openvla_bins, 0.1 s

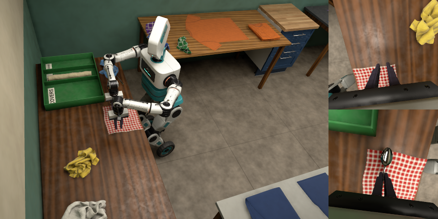R -388 -5 2015, -12 66 74, 94 -16 29, 7. L -320 122 1812, -12 65 75, -94 16 -30, 24. Base. Camera 1606, 12 -66 -74

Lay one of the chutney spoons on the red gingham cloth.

129 135 126 128 128 128 0 128 128 128 128 128 128 48 128 128 128
